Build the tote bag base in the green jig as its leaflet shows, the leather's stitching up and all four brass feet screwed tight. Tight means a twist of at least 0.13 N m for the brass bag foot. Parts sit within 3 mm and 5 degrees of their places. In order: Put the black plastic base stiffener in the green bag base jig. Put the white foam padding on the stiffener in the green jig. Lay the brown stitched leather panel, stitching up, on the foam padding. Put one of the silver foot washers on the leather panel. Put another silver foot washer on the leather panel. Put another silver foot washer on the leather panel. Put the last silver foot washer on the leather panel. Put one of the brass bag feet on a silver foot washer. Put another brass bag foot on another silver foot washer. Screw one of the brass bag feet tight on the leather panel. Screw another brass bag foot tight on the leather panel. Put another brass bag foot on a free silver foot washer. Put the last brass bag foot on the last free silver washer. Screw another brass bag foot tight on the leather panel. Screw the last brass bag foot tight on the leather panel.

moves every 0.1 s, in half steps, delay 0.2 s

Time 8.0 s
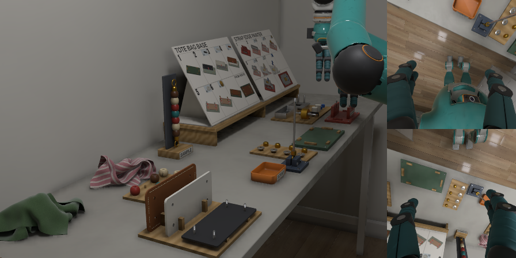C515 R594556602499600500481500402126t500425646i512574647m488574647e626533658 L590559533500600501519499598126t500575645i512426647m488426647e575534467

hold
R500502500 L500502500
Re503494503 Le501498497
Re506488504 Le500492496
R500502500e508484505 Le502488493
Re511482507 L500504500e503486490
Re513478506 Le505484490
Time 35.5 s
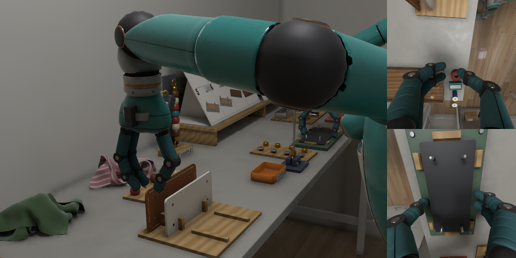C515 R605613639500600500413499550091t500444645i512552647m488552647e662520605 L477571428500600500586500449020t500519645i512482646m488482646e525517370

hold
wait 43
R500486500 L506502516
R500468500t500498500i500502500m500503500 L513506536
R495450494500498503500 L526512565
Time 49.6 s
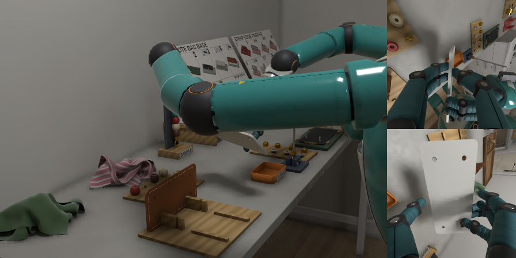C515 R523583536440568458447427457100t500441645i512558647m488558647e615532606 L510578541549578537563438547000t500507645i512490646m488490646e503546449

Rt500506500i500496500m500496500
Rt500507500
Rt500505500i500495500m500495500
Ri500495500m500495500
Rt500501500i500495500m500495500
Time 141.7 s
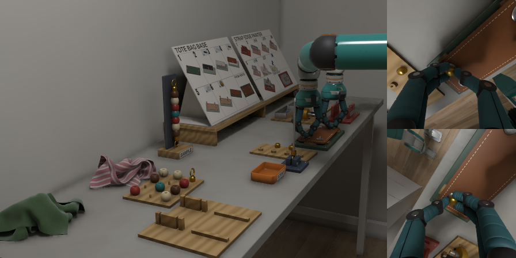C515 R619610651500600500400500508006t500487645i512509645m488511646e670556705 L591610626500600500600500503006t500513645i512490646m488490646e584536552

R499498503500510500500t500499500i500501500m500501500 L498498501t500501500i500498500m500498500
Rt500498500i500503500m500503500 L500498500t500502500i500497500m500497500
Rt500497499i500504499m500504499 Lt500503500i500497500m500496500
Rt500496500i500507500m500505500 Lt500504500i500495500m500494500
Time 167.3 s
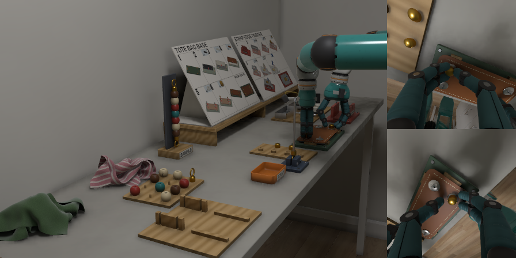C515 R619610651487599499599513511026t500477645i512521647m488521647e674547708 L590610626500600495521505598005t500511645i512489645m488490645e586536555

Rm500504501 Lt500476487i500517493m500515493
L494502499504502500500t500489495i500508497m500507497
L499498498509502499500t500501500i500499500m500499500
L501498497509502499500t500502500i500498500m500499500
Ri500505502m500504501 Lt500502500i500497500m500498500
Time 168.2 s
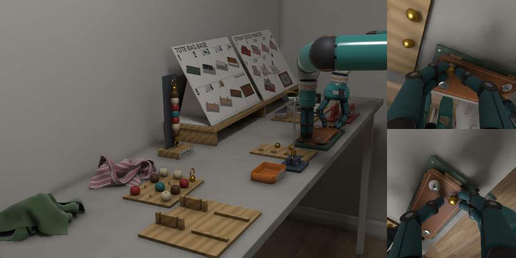C515 R618610651487599499599513511027t500477645i512522647m488522647e674547708 L590610626500600500522500597015t500517645i512485646m488485646e584536552

R501508502500502496500 L500500500502500499500t500504501i500496501m500496501
R500502500501502483500 L499500498510500496500t500503500i500498500
R499498498503500475500t500504501i500497501m500497501 L499500498517500497500
R498498497501500483500i500494500m500494500 L499506498517500497500
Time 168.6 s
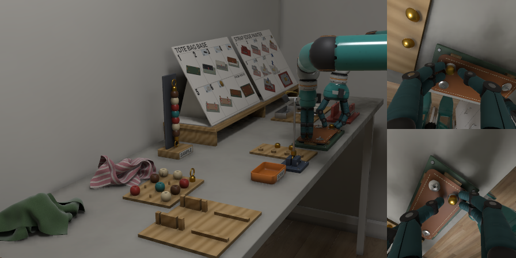C515 R619610651492600500599508510028t500477645i512522647m488523647e671547707 L590610626501600503522497597025t500522646i512479647m488480647e584537550

R499500498500500493500t500505500i500491499m500493499 L501510497512500497500
R500504500500500493500t500506500i500492499m500493499
R498504501501500490500t500506499i500493499m500494499 L503508501
R498502501t500506500i500494500m500495500 L503508501501500497500
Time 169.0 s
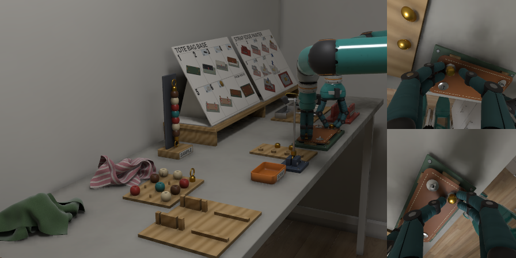C515 R619610651502600500599498510016t500483646i512515647m488517647e667547705 L590610626502599512522487597026t500523645i512479646m488480646e582538545

R500502500501508497500t500500499i500497500m500495500 Li500499501m500498501
R500502500502532499500i500499499m500495500
R500502500500554500500m500495500
R499502498500562500500t500501500i500497499m500499500 Li500499501
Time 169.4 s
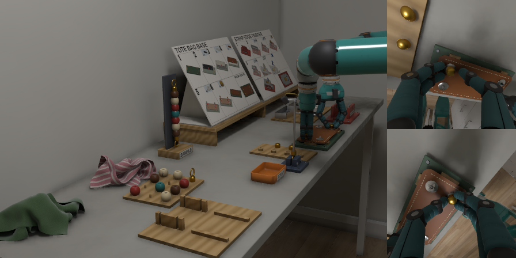C515 R619610651505600501600495500010t500484646i512512647m488511647e666547705 L590610626503599513522487597027t500523645i512479646m488479646e582538544

R499502498500562500500t500513495i500489496m500492496
R496502498500562500500t500523489i500481492m500484492 Li500498501m500498501
R496502498500562500500t500527485i500476488m500480489
R494502499500564500500t500523488i500478490m500485493
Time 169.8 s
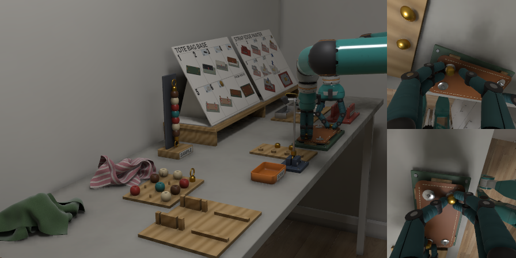C515 R618610651504600498589495455006t500486645i512512647m488508645e667549705 L590610626503599513522487597027t500523645i512479646m488479646e582538545

R496500498500562500500t500524487i500475488m500490495
R495500496498556501500i500474487m500496498e504498502
R495500496498552501500i500473486m500496498
R495500496499552503500 Li500499501
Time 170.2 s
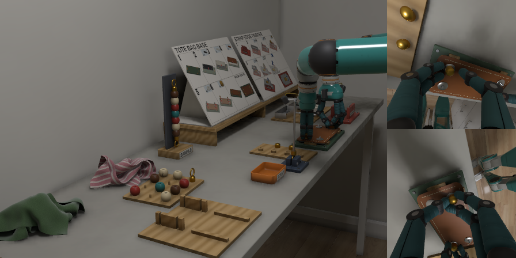C515 R618610651504600497560495420000t500489644i512513647m488494639e668550705 L590610626503599513522487597027t500523645i512478646m488478647e582538545

R495500496499552503500
R493500497499552503500i500474487
R493500497501550502500
R494500499501550502500
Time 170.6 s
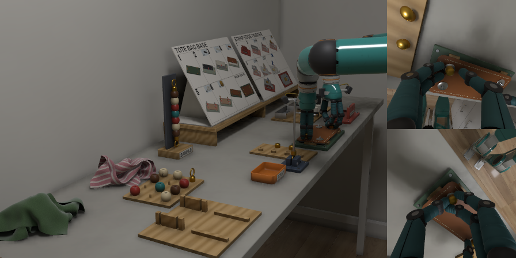C515 R618610652502600495526495404000t500488644i512513647m488494639e670550706 L590610626503599513522487597027t500523645i512478647m488478647e582538545

R494500499499550503500i500472486
R494500499499552503500i500474487
R493500500501546502500
R492500498502526503500 Lm500498500
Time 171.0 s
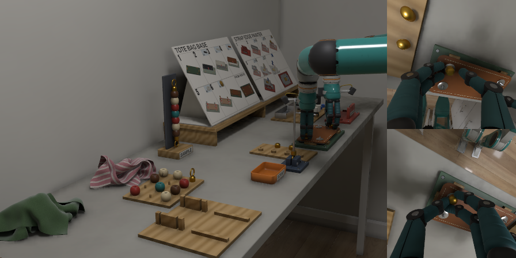C515 R619610652501600495489495401000t500489644i512513648m488493638e671551706 L590610626503599513522487597027t500523645i512478647m488479647e582538545

R491500496500510504500
Li500499501
R489500497
R491500496502500503500t500515493i500482493m500499500
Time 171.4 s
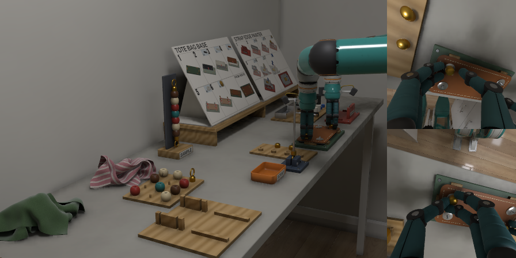C515 R619610652500600495477495403000t500489644i512513648m488493638e671551707 L590610626503599513522487597028t500523645i512478647m488478646e582538545

R495498496507500500500t500504499i500496499
R500496496510500501500t500499500i500501500m500501500
R500496496t500498500i500503500m500503500 Lm500499501
Rt500497499i500504499m500504500
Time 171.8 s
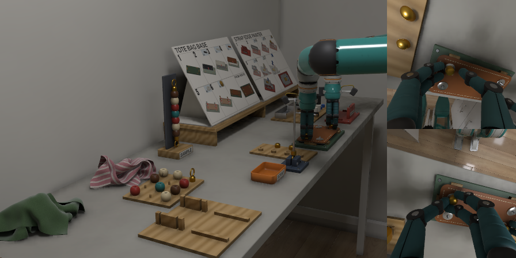C515 R619610652501600499477499403000t500487645i512514648m488493639e670551706 L590610626503599513522487597027t500523645i512479646m488478646e582538544

Rt500495500i500506500m500509502 Lm500499501
Rt500493500i500505499m500520506
Rm500525508 Li500498501
Rt500499501m500527508
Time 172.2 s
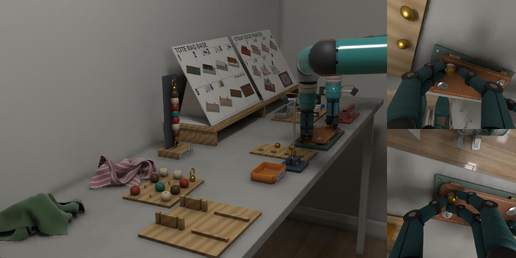C515 R619609652500600500477500403011t500481645i512519647m488500639e669551706 L590610626503599513522487597027t500523645i512479647m488478647e582538544

Ri500500499m500523506
Ri500499500m500505501 Li500497501
R500500500m500496499
Rm500493499 Lm500500501
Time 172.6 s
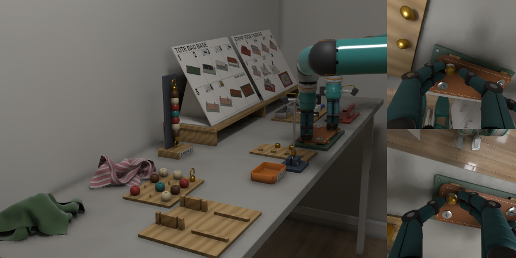C515 R619610651500600500477500403026t500480646i512520646m488527648e669551706 L590610626503599513522487597027t500523645i512479647m488478647e582538545

Rt500499500
hold
hold
hold
hold
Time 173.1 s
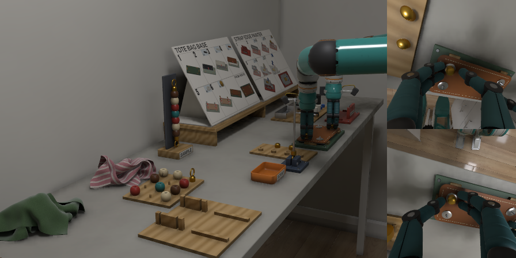C515 R619610651500600500477500403023t500479646i512519647m488520647e669551706 L590610626503599513522487597027t500523645i512478646m488478647e582538545

Li500496500
Li500496501
hold
R499502503
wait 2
R500500500500498500500t500501500i500499500m500499500
R500500500500490500500t500505500i500495500m500495500
R498500501500482500500m500495500 Lm500499500
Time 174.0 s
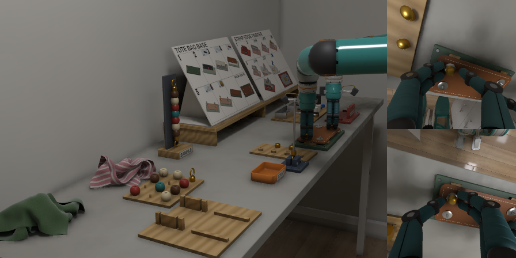C515 R619610652500600500477500403023t500479646i512519647m488520647e670551706 L590610626503599513522487597027t500523645i512478647m488478647e582538545

R498502501496486500500t500505500i500495500m500495500 Li500498501
R499504503491494501500t500505500i500495500m500495500
Rt500505500i500495500m500495500
R500500500496500500500t500500499i500499500m500495500
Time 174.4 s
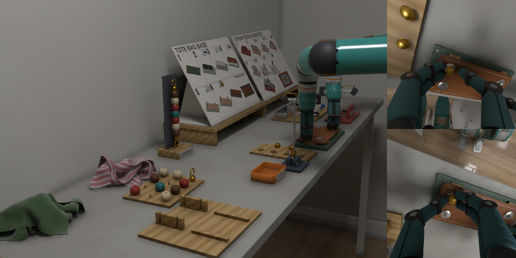C515 R619610652500600498487498401013t500485646i512514647m488515647e671551706 L590610626503599513522487597027t500523645i512478646m488478647e582538545

R497502499t500505498i500495498m500496499
R496504500500502500500t500517492i500487494m500489495
R496502500502514499500t500522490i500484493m500486493
R495502503500528500500t500523488i500482492m500484492
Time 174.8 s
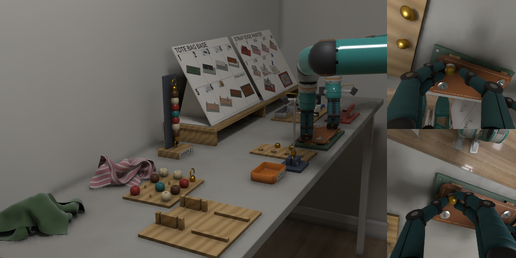C515 R619610652499600495487495401008t500486645i512513647m488511647e672551707 L590610626503599513522487597027t500523645i512478646m488478646e582538545

R495502503500536500500t500525487i500480491m500482491
R495502503500538500500t500527484i500478489m500481490
R494504501500536500500i500476489m500489495
R494504501501534502500i500477489m500501501
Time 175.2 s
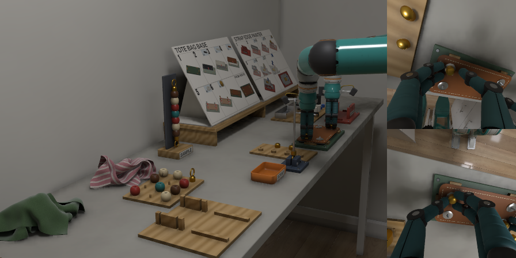C515 R619610652499600495467495406001t500489645i512513647m488501642e672552707 L590610626503599513522487597028t500523645i512478646m488478646e582538545

R491504501503522501500t500524486m500497498 Li500499501
R491504501
R491504501501504502500
hold
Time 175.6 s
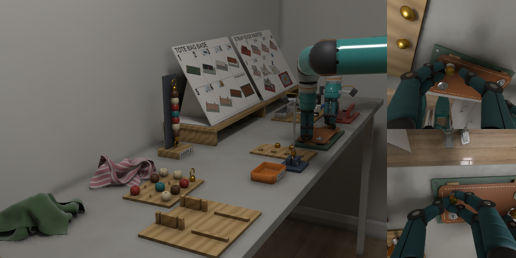C515 R619610652499600495450496413000t500489644i512513646m488496639e672552707 L590610626503599513522487597028t500523645i512478646m488478646e582538545

Rt500519491i500482493m500498499
R496500498506502499500t500507497i500494498m500499500
R500498496511500495500t500499500i500501500m500501500 Lm500500501
R500498496508500497500t500498500i500502500m500502500
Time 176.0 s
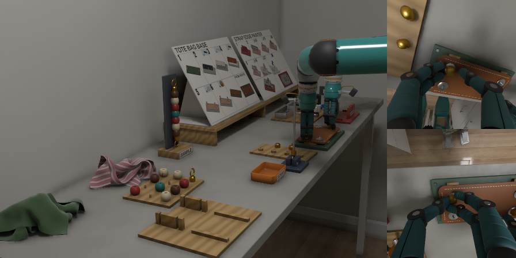C515 R619610652499600495449495414000t500489645i512513647m488496639e672552707 L590610626503599513522487597027t500523645i512478646m488478646e582538545

Rt500497500i500503500m500504501 Li500499502
Rt500497500i500504500m500506501
Rt500494500i500506500m500518505
Ri500503500m500524507 Lm500499500
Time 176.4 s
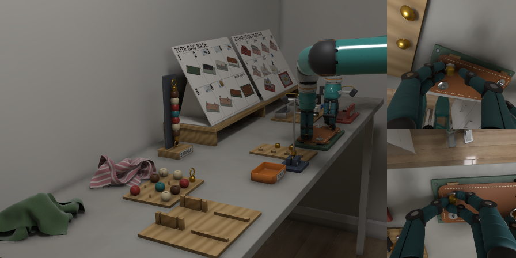C515 R619610652500600500449500414004t500485645i512516647m488497639e670552706 L590610626503599513522487597027t500523645i512479647m488479647e582538545

Rm500527508
R502504499m500523506 Li500498501
Rm500505502
Rm500496500
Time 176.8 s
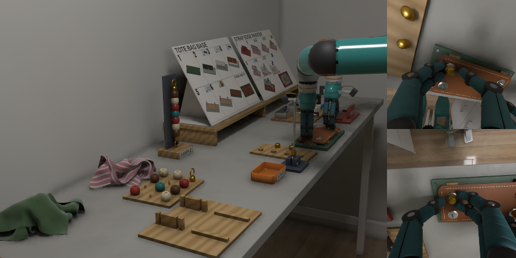C515 R619610652500600500449500414024t500480645i512520647m488521646e670552706 L590610626503599513522487597027t500523645i512479647m488479647e582538545

Rm500493499
Rm500495499
Li500498500
R498500501500494500500i500499499
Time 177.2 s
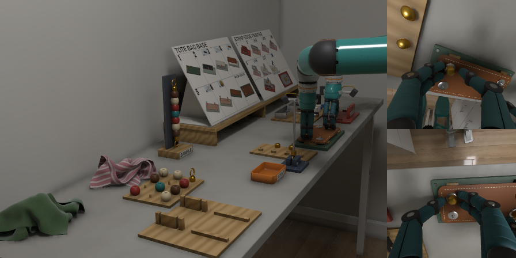C515 R619610652500600500449500414024t500480645i512520647m488521647e670552706 L590610626503599513522487597027t500523645i512479647m488478647e582538545

R498498501500466500500i500499500m500499500
R500498500500438500500t500503500i500495500m500496500
R500500500500424500500t500504500m500495500e497484502
R498502501498426501500t500504500i500495500m500495500
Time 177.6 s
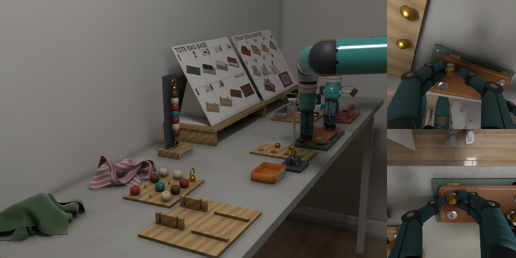C515 R619609652500600500465500406022t500480645i512519647m488519647e670551706 L590610626503599513522487597027t500523645i512479646m488478646e582538545

R498504501494452501500t500504500i500495500m500495500 Li500498501
R499504503491484501500t500504500i500495500m500495500
R498502501493498500500t500504500i500495500m500495500
Rt500501500i500498499m500499499
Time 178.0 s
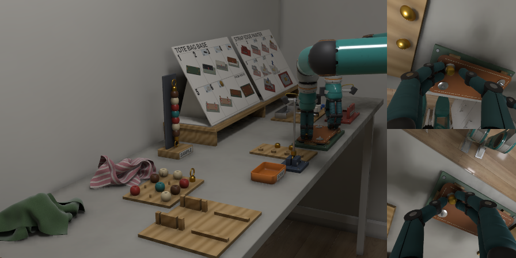C515 R619610652500600497507497400011t500485645i512513647m488514647e671550707 L590610626503599513522487597027t500523645i512479646m488479646e582538545

R497502499t500510495i500491496m500492496
R496504500500502500500t500520489i500484492m500484492
R496502500500514500500t500527485i500479489m500480490
R496502500500528500500t500525486m500482492
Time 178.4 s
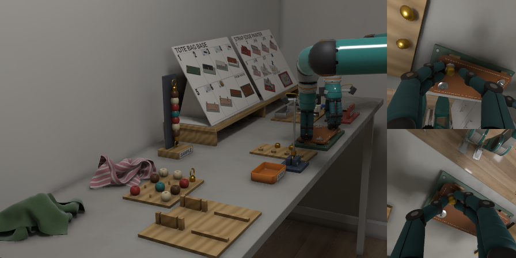C515 R619610652501600495507495400007t500486645i512511647m488511646e671550707 L590610626503599513522487597027t500523645i512479646m488478646e582538545

R494502501500536500500t500525486i500478489
R494504501500538500500i500479490m500485493
R494504501501538502500 Li500497501
R494502501501534502500 Li500497502
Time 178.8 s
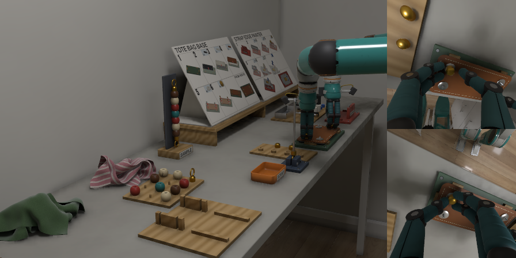C515 R619610652500600495487495401004t500487644i512510646m488507645e671550707 L590610626503599513522487597027t500523645i512478646m488478646e582538545

R494502501501522502500
hold
hold
R493502504500520500500
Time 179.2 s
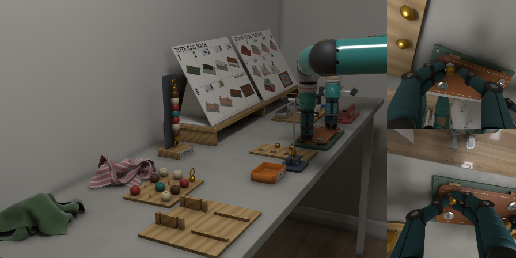C515 R619610652499600495468495405004t500487644i512510645m488508645e672551707 L590610626503599513522487597027t500523645i512478647m488478647e582538545

R493502504500536500500
R493502504501542502500
R493502504503542501500
R494502506502542499500
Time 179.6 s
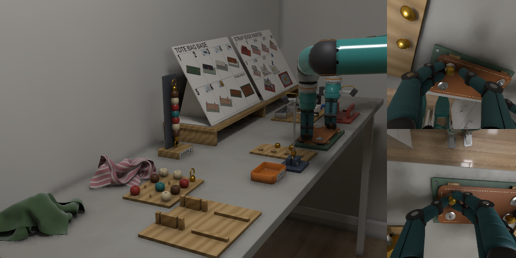C515 R619610652498600495454495411004t500487644i512509645m488508645e672552707 L590610626503599513522487597027t500523645i512479647m488478647e582538545

R494504506500540500500
R494504506501528502500 Li500497501
Ri500482492
hold
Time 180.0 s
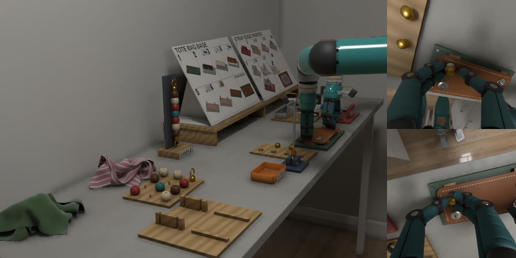C515 R619610652497600496432495427004t500487644i512509645m488509645e673552707 L590610626503599513522487597027t500523645i512479647m488479647e582538544

hold
R495500503505502497500t500514494i500491496m500492497
R498498501509502492500t500501500i500499500m500499500
R500498500t500498500i500501500m500501500
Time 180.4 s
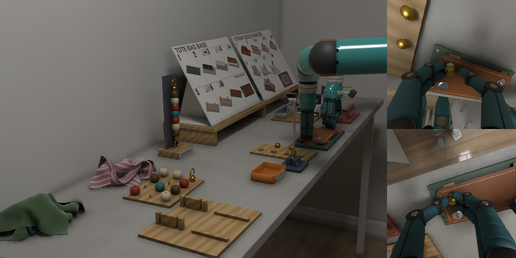C515 R619610652497600496430495429004t500487644i512509645m488509645e672552706 L590610626503599513522487597027t500523645i512479647m488479647e582538545

Rt500497500i500503500m500502500
Rt500497499i500504499m500503499
Rt500495500i500507500m500506500
Rt500497500i500507500m500507500
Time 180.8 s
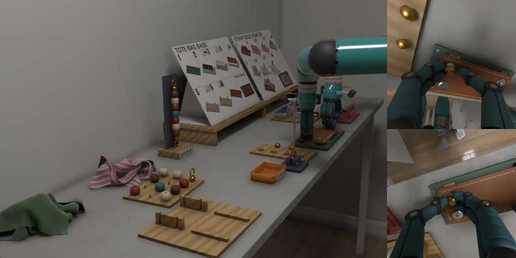C515 R619610652500600500430500429011t500484645i512512646m488512646e670552706 L590610626503599513522487597027t500523645i512479647m488479647e582538545

Rt500498501i500506501m500507501
Rt500499501i500503501m500503501 L500506500
L500504500
R500498500 L500494500
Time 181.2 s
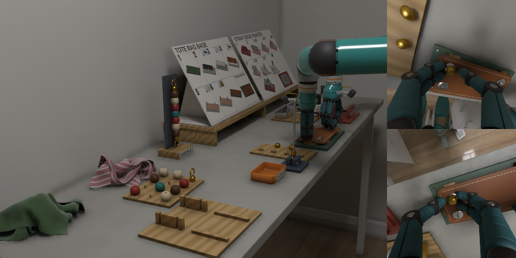C515 R619610652500600500429500429022t500480645i512519646m488519646e670552706 L590610626503599513522487597027t500523645i512479647m488478647e582538545

R500492500i500499500 L500484500i500498501
R499484498 L497464499500498500500t500499500i500501500m500501500
R499476498t500499500i500500499 L495444496498494501500i500502499
R488470489500492500500t500498500i500501500m500501500 L480426487497490502500i500502499
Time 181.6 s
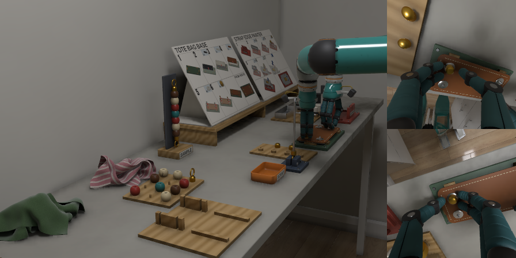C515 R619608652500600500429500429023t500480646i512520647m488520647e670551706 L590607626504599512522487597028t500523645i512476648m488478647e582536544

R468472471500478500500 L462414477496486500500e498444478
R443482446500462500500 L441428462494482499500
R422492424500448500500i500501500m500501500 L418452448493478500500
R410498412500440500500 L404476437491476501500
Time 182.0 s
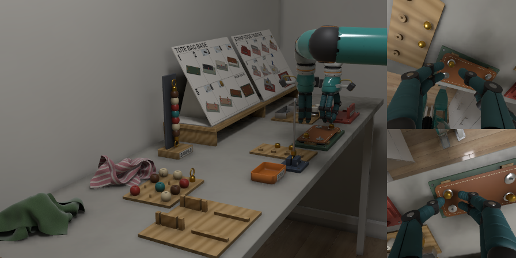C515 R614602647500600500438500422025t500478646i512520647m488520647e661550701 L584590622502599511514489598026t500522645i512478647m488479647e581525539

R409498411501438502500 L400488435493478500500
R412500411501434502500 L401496437493480500500
R410500412499428503500 L400500435493480500500
R412504416499432503500 L403500438493482500500
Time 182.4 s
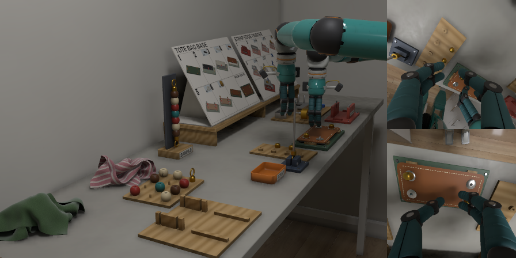C515 R595602629501600500478501402026t500478646i512521647m488521647e640551682 L564585609501600506497494600026t500522645i512478647m488479647e580524531

R419510423499446503500 L413498444494484501500
R439516439498462501500 L433498457496486500500
R462522462498474501500 L453500470498490501500
R482520483499486503500 L475500487498494501500
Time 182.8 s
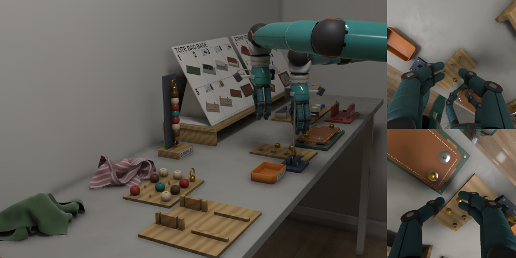C515 R577603611501600500523500403026t500478646i512521647m488521647e628549662 L544585596501600501483499599026t500522645i512478647m488479647e580525529

R492508495 L492500495
hold
R500500500500500500500
hold
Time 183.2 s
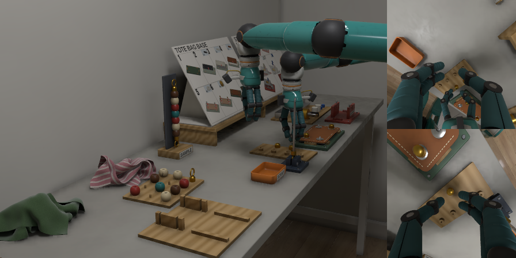C515 R573606608500600500532500405026t500478646i512521647m488521647e627550659 L539585593501600500480500598026t500522645i512478647m488479647e580525529

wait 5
L500498500
hold
hold
hold
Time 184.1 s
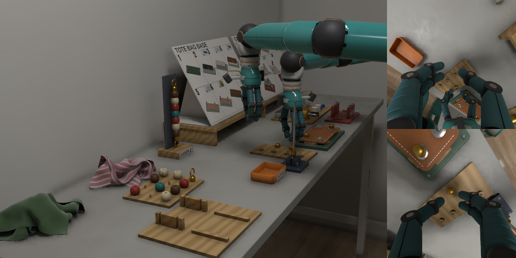C515 R573606608500600500532500405026t500478646i512521647m488521647e627550659 L539585593500600500480500598026t500522645i512478647m488479647e580525529

R503512505
R505522508
R505528508e504508510
R502528503
